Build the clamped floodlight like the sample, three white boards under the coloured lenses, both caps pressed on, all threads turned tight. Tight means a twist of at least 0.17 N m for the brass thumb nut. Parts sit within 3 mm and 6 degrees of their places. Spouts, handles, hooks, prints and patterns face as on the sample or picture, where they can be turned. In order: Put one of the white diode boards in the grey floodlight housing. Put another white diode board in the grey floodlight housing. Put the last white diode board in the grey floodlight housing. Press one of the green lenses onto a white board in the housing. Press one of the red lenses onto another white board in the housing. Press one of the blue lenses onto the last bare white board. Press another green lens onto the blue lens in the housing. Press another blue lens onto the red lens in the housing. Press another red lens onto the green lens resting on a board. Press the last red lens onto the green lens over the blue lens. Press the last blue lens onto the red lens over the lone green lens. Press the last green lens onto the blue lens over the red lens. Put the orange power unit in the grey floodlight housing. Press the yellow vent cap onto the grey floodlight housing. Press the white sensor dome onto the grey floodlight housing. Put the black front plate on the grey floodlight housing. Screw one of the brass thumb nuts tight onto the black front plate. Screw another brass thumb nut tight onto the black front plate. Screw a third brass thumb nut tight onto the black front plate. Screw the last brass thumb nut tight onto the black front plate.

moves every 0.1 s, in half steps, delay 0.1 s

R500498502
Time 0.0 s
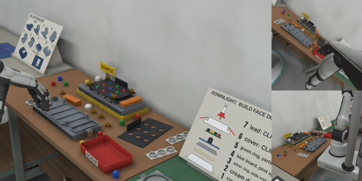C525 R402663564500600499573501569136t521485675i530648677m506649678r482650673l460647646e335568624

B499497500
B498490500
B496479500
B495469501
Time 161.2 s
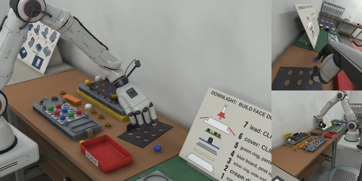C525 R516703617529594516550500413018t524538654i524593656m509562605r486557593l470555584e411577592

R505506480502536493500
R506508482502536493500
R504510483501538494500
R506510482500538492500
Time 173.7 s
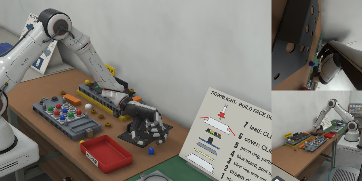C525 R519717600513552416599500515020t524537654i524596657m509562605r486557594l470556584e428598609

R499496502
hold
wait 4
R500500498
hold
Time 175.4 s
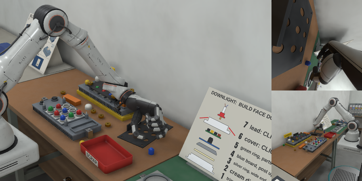C525 R519711601510557418599500512020t524537654i524596657m509562605r486557594l470556584e426594607

R502484493530516503500
R502486493531516501500
R502488491529514499500
R502490489523510501500
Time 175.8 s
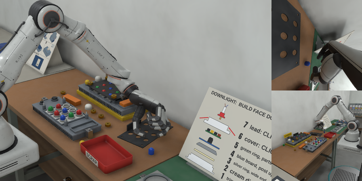C525 R519709600500573432600500500020t524537654i524596657m509562605r486557594l470556584e423588601

R500494492516508500500
R499498494510504500500
R497500497504502499500
hold
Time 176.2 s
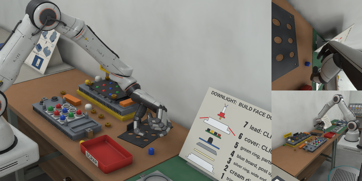C525 R519709599497580440600500495020t524537654i524596657m509562605r486557594l470556584e422585597

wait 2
Rt500498504i499504505m500500504
Rt500487515i500518517m499502524
Rt500468522i503537521m498529556
Rt501457517i509544513m499562563
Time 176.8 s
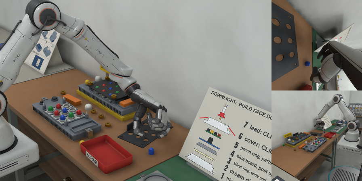C525 R519709599497580440600500495027t524533660i523602664m509561612r486557594l470556584e422585597

Rt499462506i509532503m501576547
Rt498479499i507515499m502560518
Rt497491498i503504499m502531502
Rm501513499
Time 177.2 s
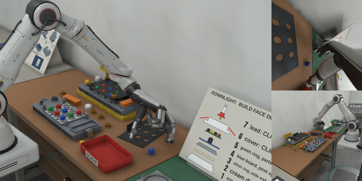C525 R519709599497580440600500495133t523487676i533648677m508636679r486557594l470556584e422585597

Rt499502500i500499500m500500499
R500498498502500500500t500508501i500495500m500492500
Rt500512501i500492499m500488500
R500498498504502499500t500515501m500488500
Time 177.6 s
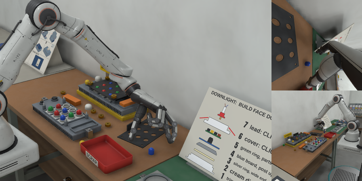C525 R519709599497580440600500495132t521488676i533640680m509644678r486557594l470556584e422585597

R500498498506504499500t500513500m500488500
R500496498508504500500t500512500i501496499m500488500
R500494498510504500500t500512500i501490500m500488500
R499494496510504500500t500512500i500488500m500488500
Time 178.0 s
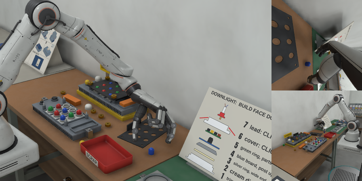C525 R519709599496583444600500493105t522505677i533634678m509629678r486557594l470556584e421585596

R497496497508504498500t500511500i500488500m500488500
R499496496510506498500t500510500i500488500m500488500
R499496496510506500500t500509500i500488500m500488500
R499496496510504500500t500509500i500488500m500488500
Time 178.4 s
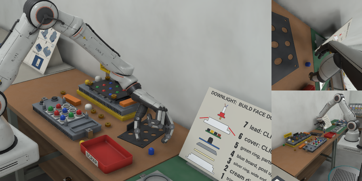C525 R519708599495586450599500489076t522519677i534618678m509614678r486557594l470556584e420583594

R499496496510504498500t500509500i500488500m500488500
R499496496510506498500t500509500i500488500m500488500
R497498497510506498500t500509500i500488500m500495500
R497498497510504498500t500510500i500490500m500495500
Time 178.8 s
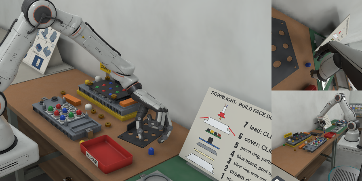C525 R519708599494590457599500485049t521530677i534603678m509598678r486557594l470556584e419582592

R499496494508504498500t500508500i500494500m500497500
R499496494508506500500t500504500i500497500
R499496496510504500500t500500499
R499496496510504498500t500504499i500496499m500497499r500500498l500500499
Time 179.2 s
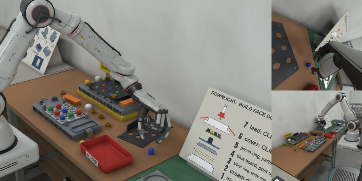C525 R519708598493593463598500481032t522539677i534593678m509593678r486557594l470556584e419581590

R497496495510506498500t500501500i500499500m500499500r499500500l500499500
R497498497510506498500
R499498496510504498500r500500501l500500501
R499498496510504498500i500501500m500501500
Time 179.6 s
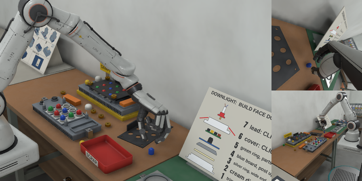C525 R519708598493595471597500478029t522541676i534591678m509592678r486557593l470555584e417580588

R499496494510506498500
R497496495508506498500
R497498497507504496500
R497498497509504496500
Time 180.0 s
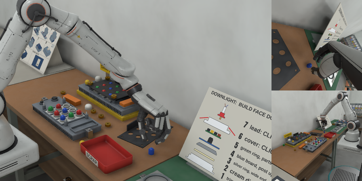C525 R519708598494597477597500474031t522540677i534592678m509593678r486557594l469556585e416579586

R499498494510506498500
R499498496510504498500
R497498497510504498500
R497498495509506496500
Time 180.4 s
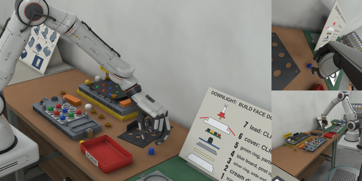C525 R519708597495599484596500471031t522540677i534592678m509593678r486557594l469556585e415578585

R499498494509506496500
R499498496508504498500
R497498497508504498500
R497498495509506496500
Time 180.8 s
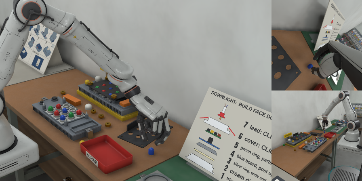C525 R519708597497600491594500467031t522540677i534592678m509593678r486557594l469556585e414577583

R497498495509506496500
R497500497507504496500
R499500496505502497500
R498502499504502499500
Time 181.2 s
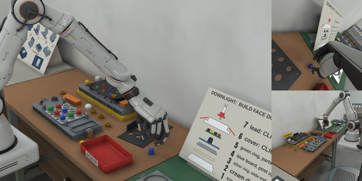C525 R519708597500600498593500464031t522540677i534592678m509593678r486557594l469556585e413576582

R498504499
hold
R500500498
hold
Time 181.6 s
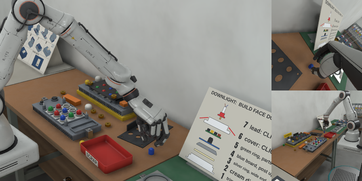C525 R519709597500600500593500463031t522540677i534592678m509593678r486557594l469556585e413576582

hold
R498510500
R498522500
R498532500
R498532499
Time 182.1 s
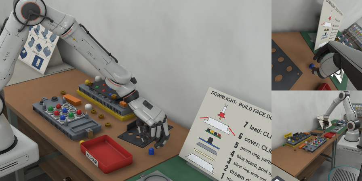C525 R519712597500600499593500463031t522540677i534592678m509593678r486557594l469556585e415577582

R498528499
R498520499t500503500i500497500m500497500
R498512500t500505500i500495500m500495500
R498506500t500505500i500495500
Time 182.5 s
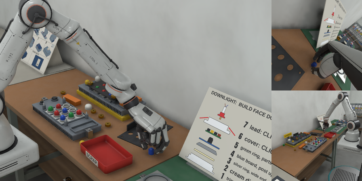C525 R519718597500600500593500463030t522541677i534592678m509592678r486557594l469556585e419579583

Rt500505500i500495500m500495500
R500498498t500504500i500495500m500495500
Rt500504500i500495500m500495500
Rt499500500i500494500m500499500
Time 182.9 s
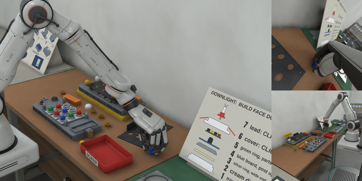C525 R519719597500600500593500463018t522546677i534586678m509586678r486557594l469556585e419580583

Rt500503499i499499499m500499499
R498500500t500509497i499497498m500497498r500500497l501500497
Rt501513496i499497498m500495498r500500496l501501496
Rt501509498m500496499r500500496
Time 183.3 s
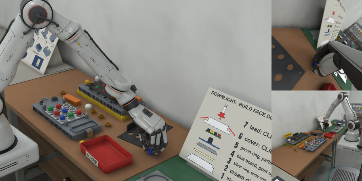C525 R519719597500600500593500463016t521547677i534584678m509585678r486557593l470556584e420580583

Rt501508498r500500496l501501496
Rr500500496
R498496499t501509498m500495498r500500496l501501497
R498488499r500501496l500501497
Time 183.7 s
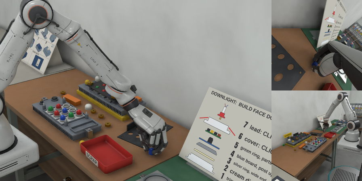C525 R519719597500600499593500463015t521548676i534584678m509585678r486557588l470557579e420580583

R498474500r500501496l500501497
R492452508t501510497i499495499m499495498r499501496l500501497
R480436517r499501496l500501497
R458432537t501511497l500501497
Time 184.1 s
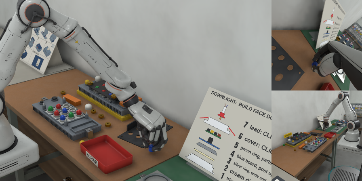C525 R518714597500600500593500463015t522548677i534584678m509585678r486558583l470558575e416577583

R437440554i499494498m500494497r500502498
R424454568
R419470571r500502499
R415484574t502512497r499502499
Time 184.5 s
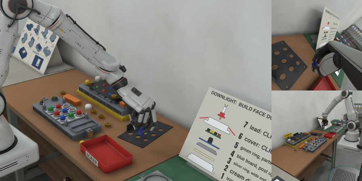C525 R506701608501600499593499463014t522548676i534584678m509584678r486560580l469559573e402571582

R415490574
R415496574
R417498572
R417500572
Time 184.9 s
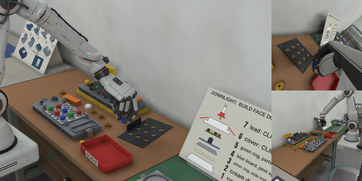C525 R488698624502600499593498462014t522548677i534584678m509584678r485561580l469559572e392569584

R413500575
R415502574
R415502574
R415502574
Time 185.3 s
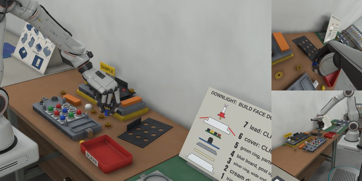C525 R470698640502600499593498462014t522548677i534584678m509584678r485561580l469559572e388568587

R417500572
R415500574
R417502574
R415504574
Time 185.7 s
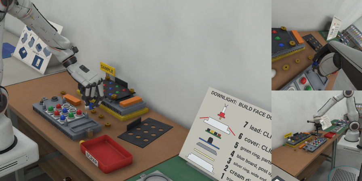C525 R452698656502600499593498462014t522548677i534584678m509584678r485561580l469559572e384569593

R415506572
R417510572
R421514571
R432522560
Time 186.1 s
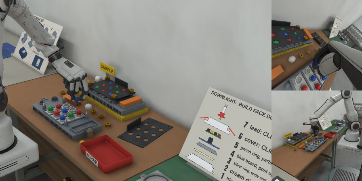C525 R434699672502600499593498462014t522548677i534584678m509584678r485561580l469559572e381572602

R445530546
R469532526
R488526511
R498514500
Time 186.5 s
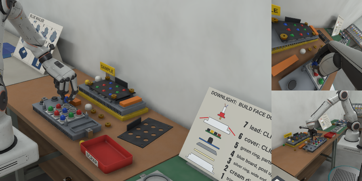C525 R422705683501600499593499462014t522548677i534584678m509584678r485561580l469559572e379577612

hold
hold
hold
R500502498
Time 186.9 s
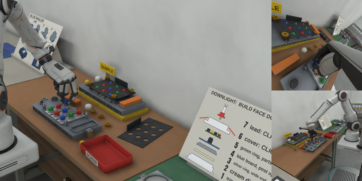C525 R422707683500600500593499463014t522548677i534584678m509584678r485561580l469559572e379577613

R498504499
R497506497
R499508496
R501508498
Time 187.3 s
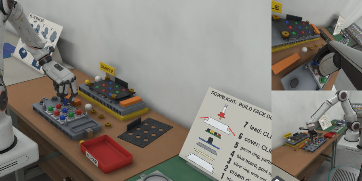C525 R421708684500600500593500463014t522548677i534584678m509584678r485561580l469559572e379578613

R501506498
R500506498
R500508498
R500508498
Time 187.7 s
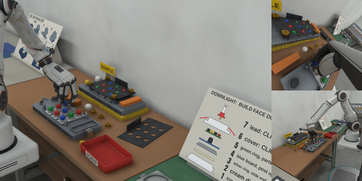C525 R421710683500600500593500463014t522548677i534584678m509584678r485561580l469559572e379578614

R501506498
hold
R500504498t500512496m500496499
hold
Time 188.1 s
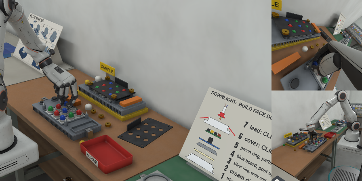C525 R422711683501600500593499463014t523548677i534583678m509584677r485561580l469559572e379579615

hold
Rt500506499i499497499m500498500
R500502498t501500500i500501500m500499500
Rt500499500m500501500
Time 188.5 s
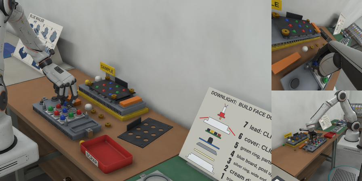C525 R422711683501600500593499463014t522548676i534583678m509584677r485561580l469559572e379579615

R500500498t500499500i500502500m500502500
R500492498t500499500i500502500m500503500
R500480500500498500500t500498500i500503500m500504500
R504460507498492500500t500497500i500503500m500503500
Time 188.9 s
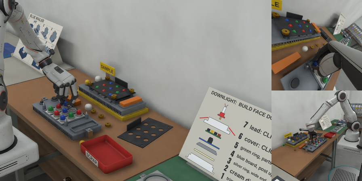C525 R421710684500600500593499463019t522545677i534586678m509586677r485561580l469559572e379579615

R507446521494486501500t500499500m500501501r500498503l501498503
R513452546488478503500r501496505l500499505
R519466568484472502500t499501500m500500501r500497509l501497508
R520480575484468500500r500499506
